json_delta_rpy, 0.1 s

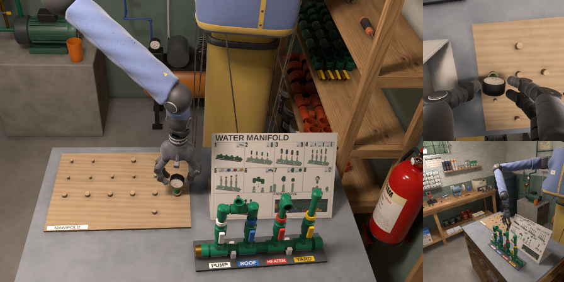R 669 -194 910, 0 -2 -100, 1 -100 2, 53, tips 0 -38 176, 15 38 177, -15 38 178. Base. Camera 1747 -44 2092, -73 -3 -68, -8 100 5

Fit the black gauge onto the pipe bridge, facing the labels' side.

{"arm": {"position": {"x": 0.3, "y": 0.0, "z": -2.5}, "grip": 0.40, "index": {"index_x": 0.0, "index_y": 1.0, "index_z": 0.5}}}
